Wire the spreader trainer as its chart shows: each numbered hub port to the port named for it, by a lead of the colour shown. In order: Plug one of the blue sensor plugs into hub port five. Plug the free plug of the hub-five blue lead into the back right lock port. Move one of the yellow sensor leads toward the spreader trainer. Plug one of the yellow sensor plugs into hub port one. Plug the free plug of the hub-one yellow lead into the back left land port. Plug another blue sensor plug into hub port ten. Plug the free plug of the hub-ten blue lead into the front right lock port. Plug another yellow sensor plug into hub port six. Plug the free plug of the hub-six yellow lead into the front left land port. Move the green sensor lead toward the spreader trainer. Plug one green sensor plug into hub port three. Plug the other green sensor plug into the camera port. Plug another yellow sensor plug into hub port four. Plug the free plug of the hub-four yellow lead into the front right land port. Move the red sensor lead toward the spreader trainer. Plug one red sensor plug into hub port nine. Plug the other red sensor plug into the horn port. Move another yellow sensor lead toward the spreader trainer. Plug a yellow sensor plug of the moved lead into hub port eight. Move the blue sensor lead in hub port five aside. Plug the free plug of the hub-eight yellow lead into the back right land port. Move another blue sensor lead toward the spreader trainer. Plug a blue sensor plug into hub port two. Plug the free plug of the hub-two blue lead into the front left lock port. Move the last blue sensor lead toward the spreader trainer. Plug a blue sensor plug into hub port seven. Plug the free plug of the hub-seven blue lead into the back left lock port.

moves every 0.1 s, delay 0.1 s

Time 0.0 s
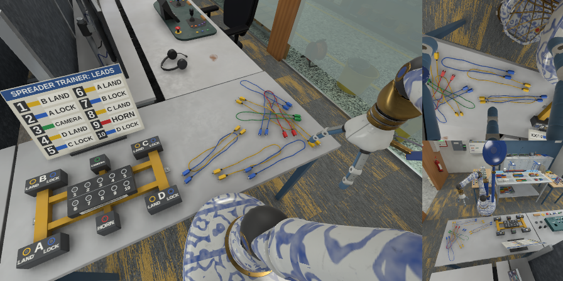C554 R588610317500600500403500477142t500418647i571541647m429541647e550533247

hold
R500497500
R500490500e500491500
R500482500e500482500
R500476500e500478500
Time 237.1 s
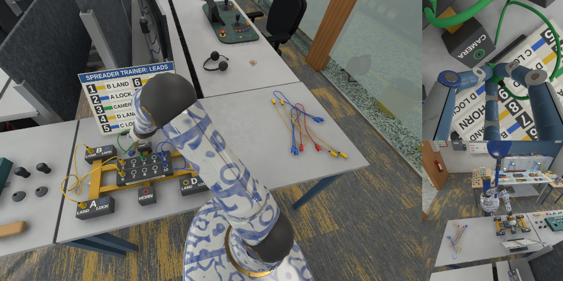C554 R423668380460580545445440558007t500491645i512505645m488505645e483556314

R500501500
R500504500
R501508500500500501500
R501509501
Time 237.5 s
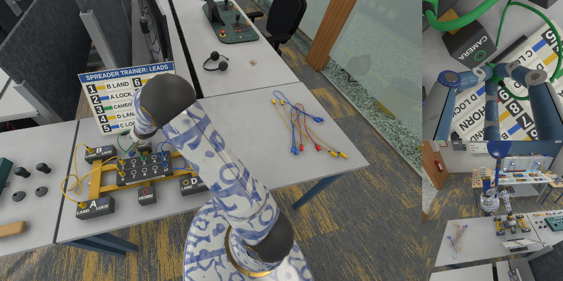C554 R423670380460580545445440558007t500491645i512505645m488505645e482556314

R501508501
R501508500
R500507500
R500506500
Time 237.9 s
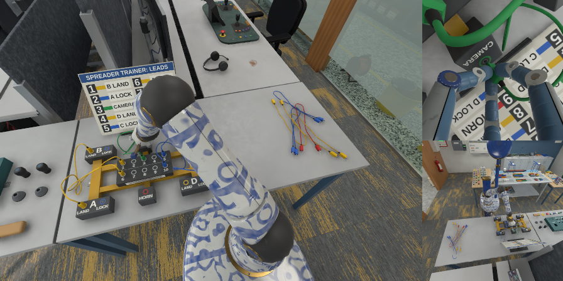C554 R423674381459580545445439558007t500491645i512505645m488505645e482559316

R500506500m519497490
Ri482496490
hold
hold
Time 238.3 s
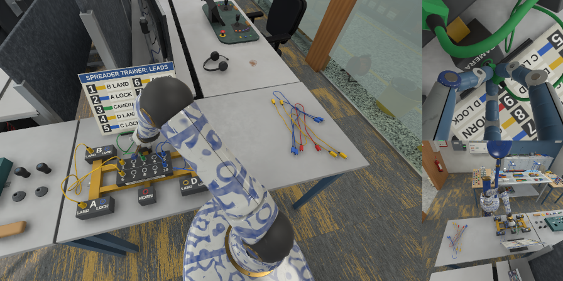C554 R423675381459579545446439558007t500492644i512506646m489506646e481560316

R500503500
hold
hold
hold
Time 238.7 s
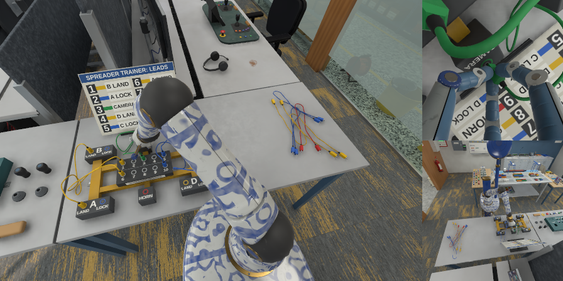C554 R423675381459579545446439558007t500492644i512506646m489506646e481560316

hold
hold
hold
R500505500t500503499i477493486m522493486
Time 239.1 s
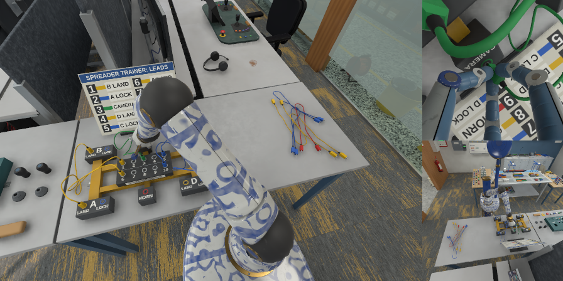C554 R423675381459579545446439558007t500492644i512506646m489506646e481560316

R500507500t500507496i473490481m527490481
R500508500i472490480
R500509500i473491482m526491482
R500509500t500506498
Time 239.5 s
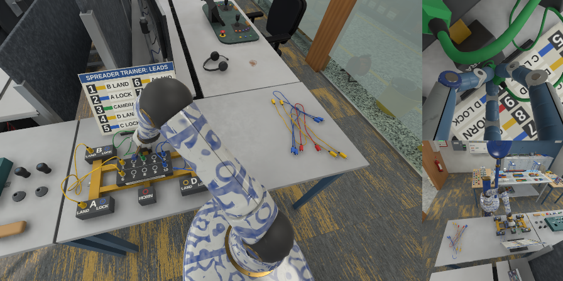C554 R423676381459579545446439557005t500494643i511506645m489506645e480561317

R500510500t500505498
R500508501m527491482
Rt500512493i478488486m522488486
hold
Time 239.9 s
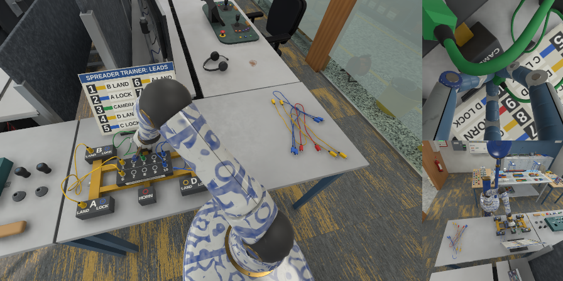C554 R423677381459579545446439557005t500495643i512506645m489506645e480561317

Rt500511493
R499506501i478488485m522488485
R499504501
R499501501
R499499501
R500498501
R500498501
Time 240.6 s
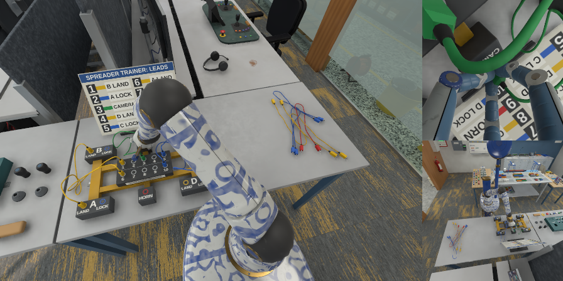C554 R423677380459579545445439558004t500494643i512505645m489505645e480561317

Ri477491485m523491485
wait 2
Rt500506497i488495494m512495494
Rt500499500i500499500m500499500
Ri501500500m499500500
Rt500499500i501501500m499501500
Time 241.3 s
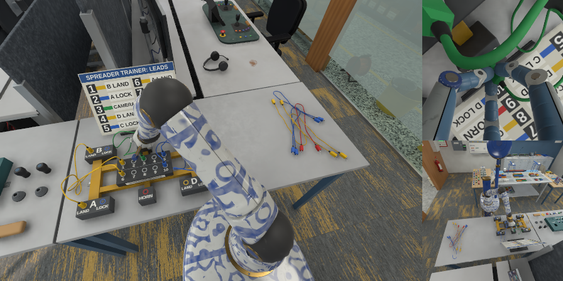C554 R423676381459580545445439558006t500493644i513504646m488504645e480561317

Rt500499499i501502499m499502499
Rt500498499i501502499m498502499
Rt500496500i503503500m497502500
R500500500t500497500
Rt500496501m499501501
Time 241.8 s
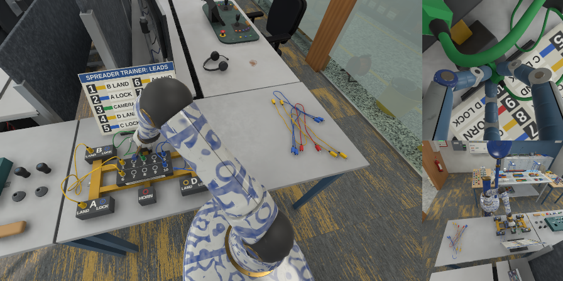C554 R423676381459579545445439558013t500489643i515506645m485506645e481561317

Rt500495502i500501501m499502501
R502497498t500495502i500501501m499502501
R506490494t500496502i500502501m499502501
R509484490t500497501
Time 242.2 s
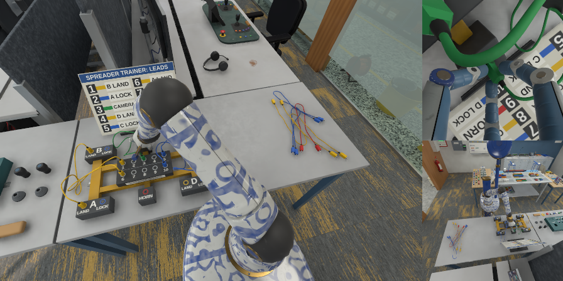C554 R424676380459579545445439558020t500484645i517508646m484508646e481560316

R510481489m500501500
R510474490m500501500
R511462490t500499500
R515455492
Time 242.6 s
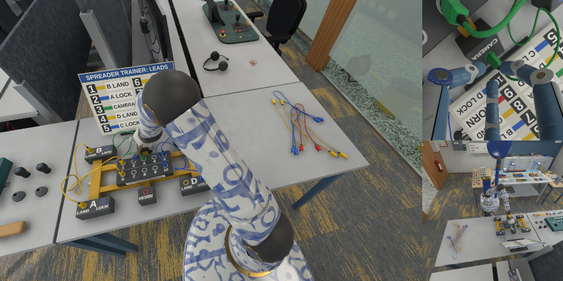C554 R428667376459579545446439558023t500481646i517510647m483509646e486552312

R522454497
R530459504
R536465510
R536473512
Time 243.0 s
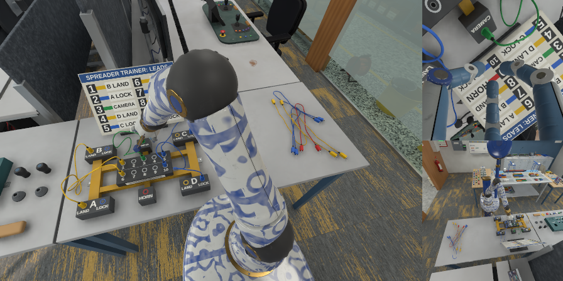C554 R437648375459579545446439558023t500480646i517510647m483510646e500540305

R529480510
R519487507
R508495503
hold
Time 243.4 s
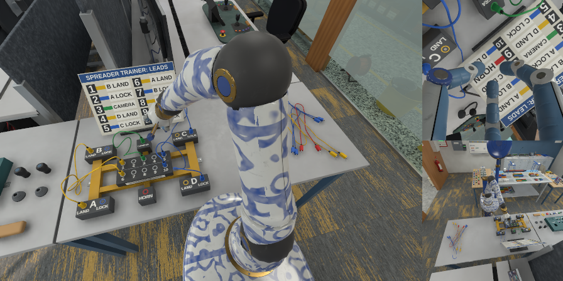C554 R449639378459579545445439558023t500480646i517510647m483510646e514535304

R500500500
hold
hold
R501500502500501501500
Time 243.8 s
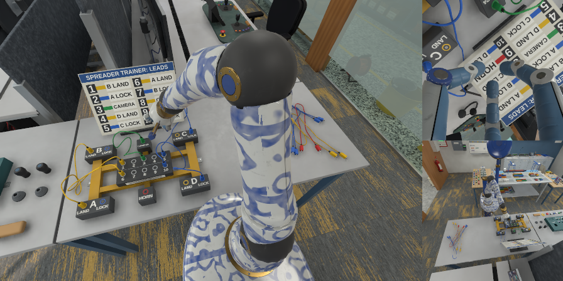C554 R450639379459580545445439558023t500480646i517510647m483510646e515535304

R506500510498507503500
R517501525493517506500
R531501541488529511500
R546502556485541517500
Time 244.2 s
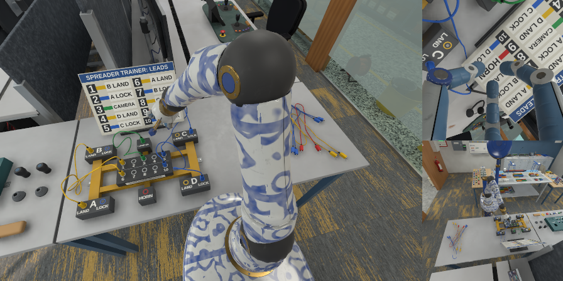C554 R453639384461580546456440567023t500480646i517510647m483510646e515536307

R563503567483552522500e516513529
R580505573481561527500e523517533
R597505573481566532500e529520533
R613505569482571537500e536522532
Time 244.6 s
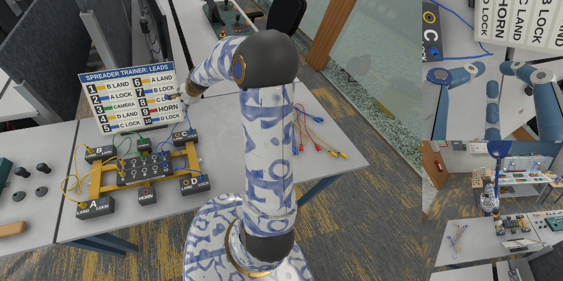C554 R479641411472582550533459585023t500480646i517510647m483510646e522542319

R624504561484573540500e544525529
R632504550487573542500e549527525
R635503537491569542500e552527518
R632501525494565541500e553527511
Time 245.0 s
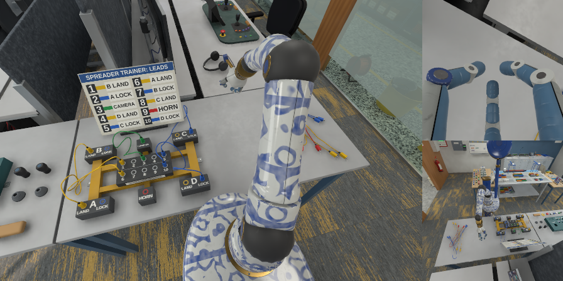C554 R531643437481581555598517509023t500480646i517510647m483510646e540552331

R622499512498557538500e551526505
R610498503500550534500e546523499
R592498496502540529500
R572498493503531522500
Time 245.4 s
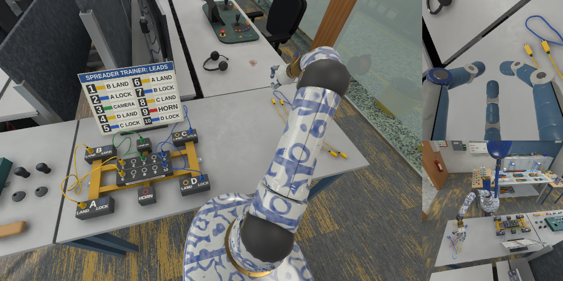C554 R583643443488576564548561437023t500480646i517510647m483510646e561564335

R550498493503521515500
R526498496502511508500
R509500499
R501500500500501500500
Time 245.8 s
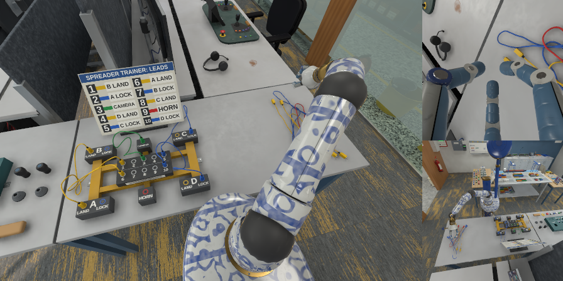C554 R606642441491571570508571430023t500480646i517510647m483510646e570569333

hold
hold
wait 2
R499499500
hold
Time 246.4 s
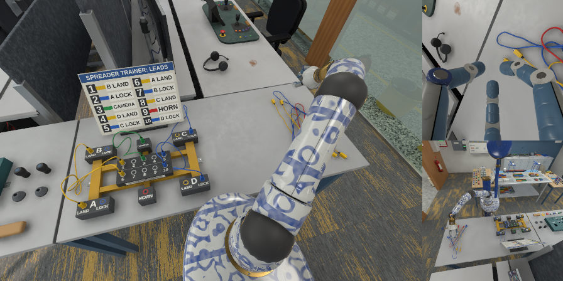C554 R607642441492571570508571430023t500480646i517510647m483510646e570569333

hold
R500511501
R500524503
R500536505
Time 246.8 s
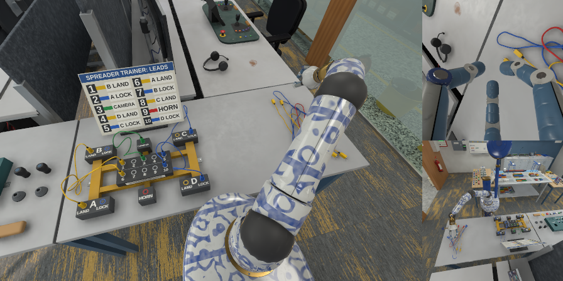C554 R606644441492571570508571430023t500480646i517510647m483510646e571570334

R499544505
R499549506
R500549506
R500546505
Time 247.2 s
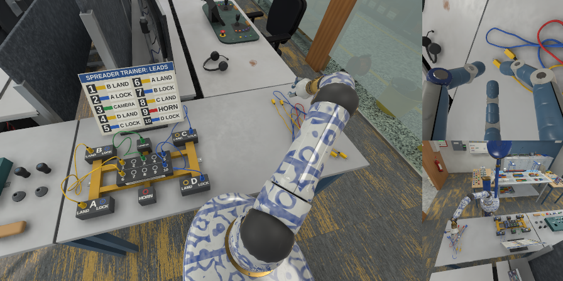C554 R606662444492571570508570429023t500480646i517510647m483510646e574581337

R500541504501501500500
R499532504
R500523503
R500512501
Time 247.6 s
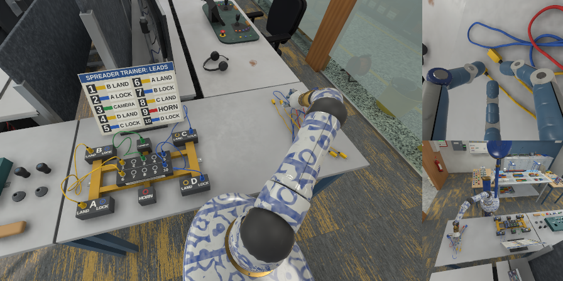C554 R606679446492571570507571430023t500480646i517510647m483510646e577594340

hold
hold
hold
R498503509
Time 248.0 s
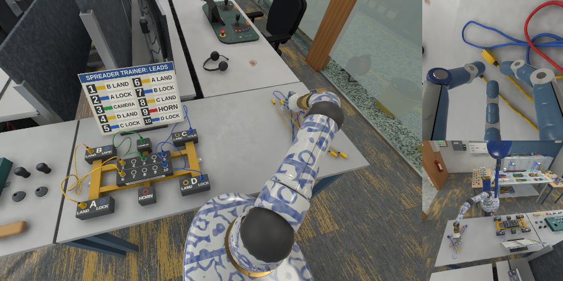C554 R606682446492570570508571430023t500480646i517510647m483510646e577596341

R496506517499501500500
R495509520
R495509518500501499500
R497510513
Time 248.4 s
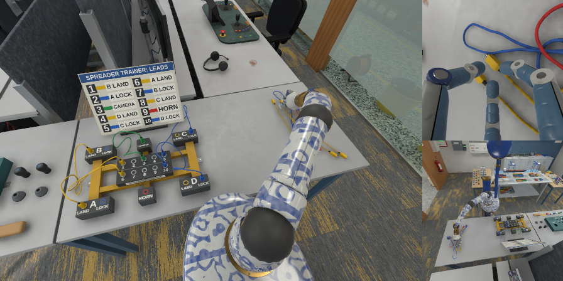C554 R605685452492571570507570429023t500480646i517510647m483510646e573604344

R498511509
R500511505
R500509502
R499506501
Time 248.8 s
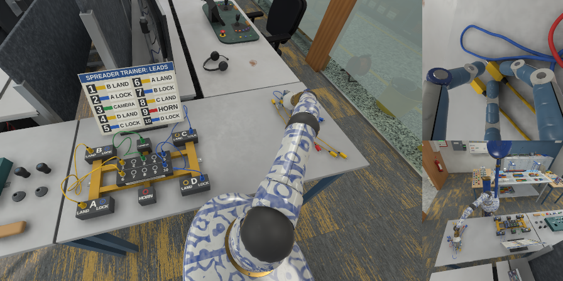C554 R604689456493571570507570429023t500480646i517509646m483510646e571615346

Rm499502501
Ri501504501
Rm499504501
Rt500502500i499503501m501502501
Rt500504500i497501501m503501501
Rt500504500
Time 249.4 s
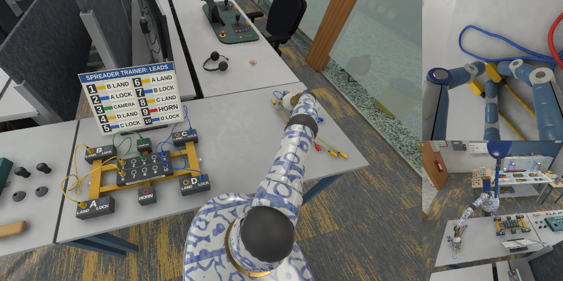C554 R604690456494571570507570429021t500480646i516507645m484507645e571616347

Rt500504500i497501501m503500501
Rt500504500i496500501m504500501
Rt500504500i500503501m500503501
Rt500504500
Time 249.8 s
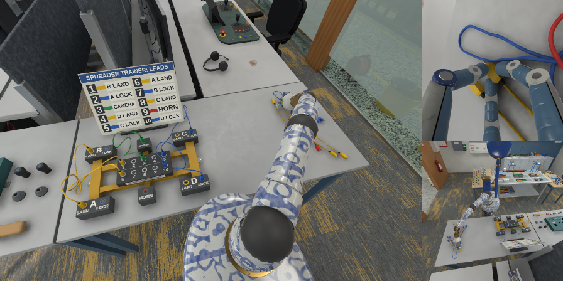C554 R604690456494571570507570429012t500486646i513505646m487505646e571616347

Rt500504500
Rt500501500i499502500m501502500
Rt500503498i493499498m507498498
Rt500507495i488495494m512495494
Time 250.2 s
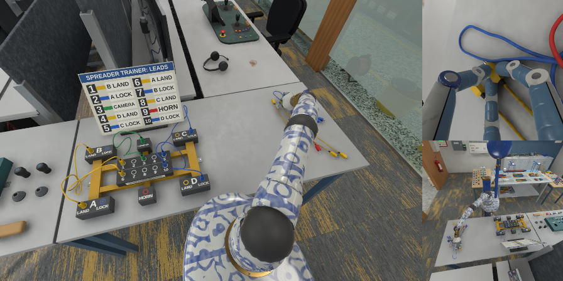C554 R604690457494571570507571430010t500489647i513505646m487505646e571616347

Rt500511494i484494492m516493492
R500500500t500510495m515494492
R500493500t500509496i485495492
R500486500t500507496
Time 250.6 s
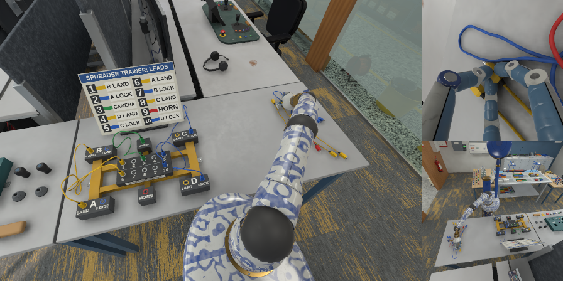C554 R604690457494571570507571429006t500492645i512504646m488504646e571616346

R500479500i484494491m515494491
R499479499t500505497
R500480499
R500483500i484495491m516495491
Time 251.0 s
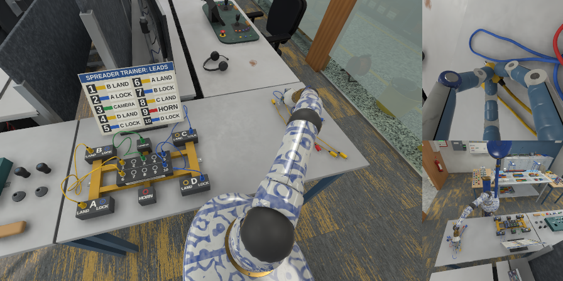C554 R604683456494571570507571429005t500493644i512504646m488504646e571609346

R500489500
hold
Rt500505498
hold
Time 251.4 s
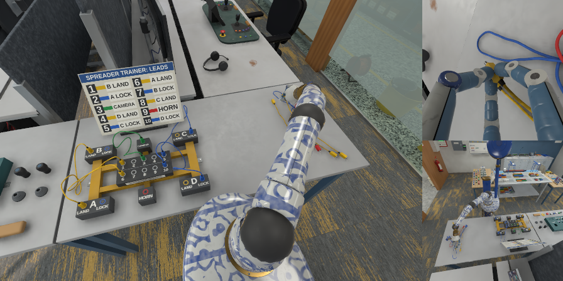C554 R604678456494571570507570429005t500493644i512504646m488504646e570605346

R500499499i483495491
R500495495500497498500m517496491
R500490490501494495500
R500485484501492492500t500504498
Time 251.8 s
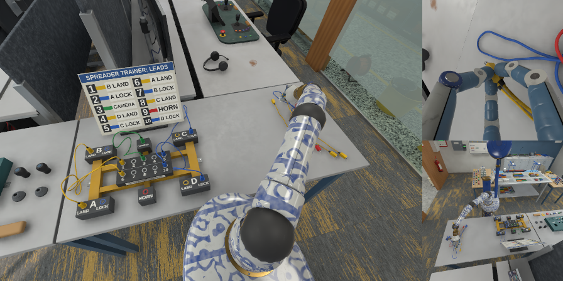C554 R604678455493571570509570430005t500493644i512504646m489504646e571603346

R500481479501489490500i483496491m516496491
R499478476501487489500
R499477474502486488500
R498477474502486488500m517496491
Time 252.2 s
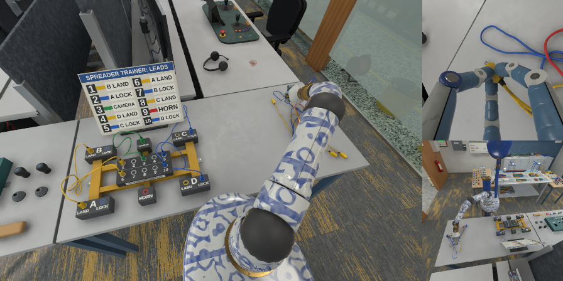C554 R604670447493570571529569434006t500493644i512505646m488505646e575587340

R499476474501486488500
R499476474501486488500
R499477474501485488500i483496491
R499477474502485488500t500503498
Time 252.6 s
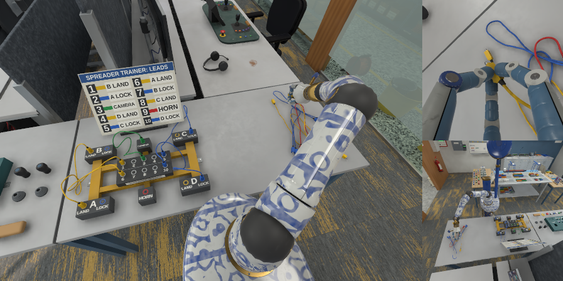C554 R603660436492570571554563444006t500493644i512505646m489505646e579573329

R500477474502486488500
R500476474502486488500
R500476474502486488500t500503499
R500477474502486488500i482497491
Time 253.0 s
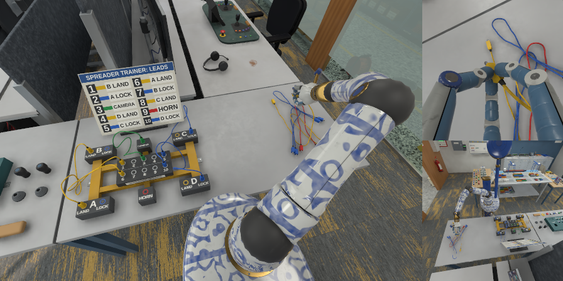C554 R602650425490569571575552460006t500493644i512505646m489505646e581562318

R500477474502486487500
R500476475502486487500
R499476475502486488500
R499476476502486488500t500502499e498485473
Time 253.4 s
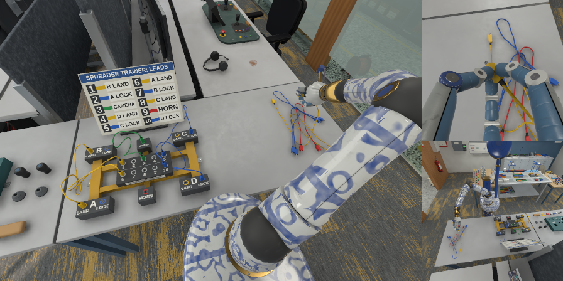C554 R602640414489569571591537478006t500493644i512505646m488505646e580553307

R500475477503486488500m518497490e497486474
R501474478503486488500i482496490
R500473479502486488500
R500472479502486488500
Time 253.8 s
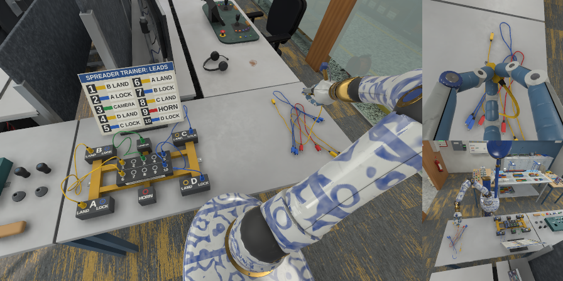C554 R601629404487569572598519499006t500493644i512505646m488505646e578546296

R501472479503485489500
R501472480503485489500t500501499
R501470482503485489500
R500469483503485489500
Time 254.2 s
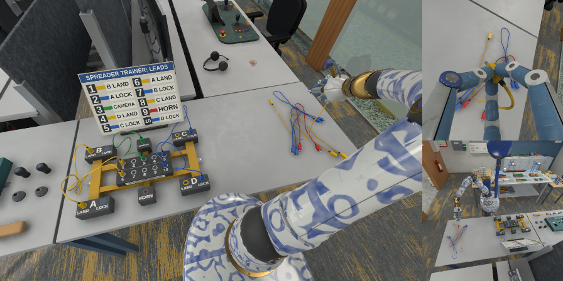C554 R601618395484568571598501520006t500493644i512505646m488505646e573540287

R501469483503485489500t500501500
R501469484503485489500
R501468485503486489500m519497490
R500467486504486489500
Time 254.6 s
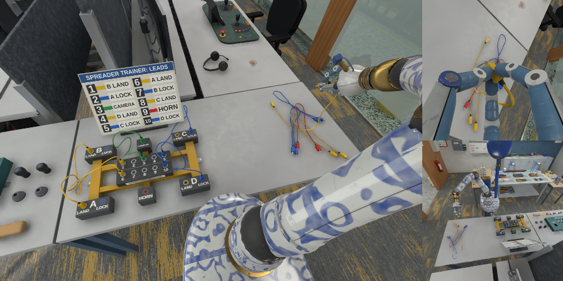C554 R601605387481568570590483541006t500493645i512505646m488505646e567536282

R500467487504485489500
R501467488504485488500
R501467488504486488500e493496492
R500466489505487489500
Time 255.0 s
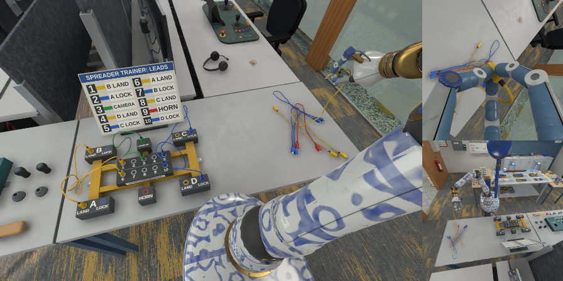C554 R600591382478568570575466557006t500493645i512505646m488505646e561533278

R500466489505487489500
R500467490505486488500
R500467490506486488500
R500467490506487488500
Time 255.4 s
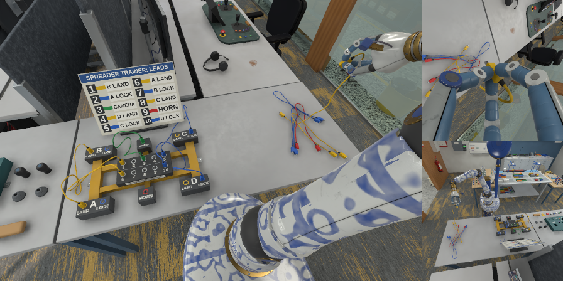C554 R600576377476568570555450567006t500493645i512505646m488505646e558532276

R500467490506487488500i481496490
R500467490506487488500
R500467490505487488500
R499468490505488487500
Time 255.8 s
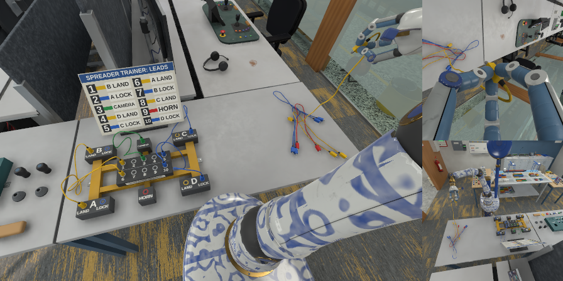C554 R600562372475566571530436571006t500493645i512505646m488505646e555531275

R500469490506488487500
R500470490507489486500
R500471491507490486500
R499473492505491488500
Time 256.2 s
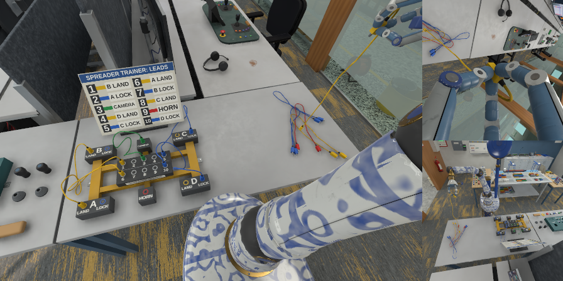C554 R600548368476565572504427568006t500493645i512505646m488505646e554531274

R500477493504492490500
R500484495504494492500e504502497
R500489497503496495500t500508496i485493492m515493492e503501497
R500494498501498498500e503501499
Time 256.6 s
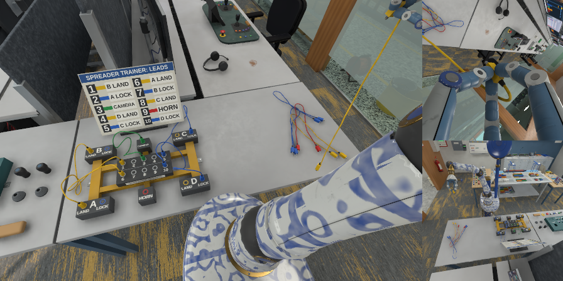C554 R600539365478564573484423562006t500493645i512505646m488505646e555531274

R500498500
hold
hold
hold
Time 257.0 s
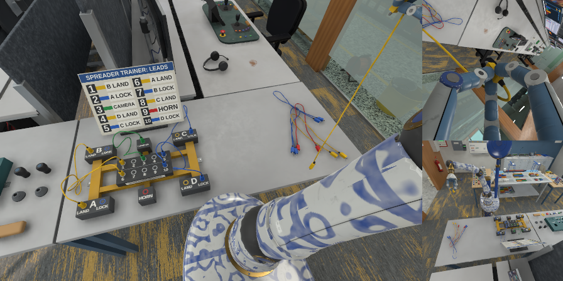C554 R600537365478564573481423561005t500494644i512505646m488504646e556531273

hold
hold
hold
hold
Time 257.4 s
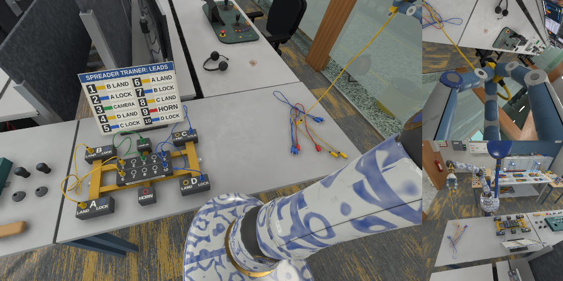C554 R600537365478564573482423561005t500494644i512505646m488504646e556531273

hold
R488504502498497498500
R475508504496494497500
R462511505492490497500
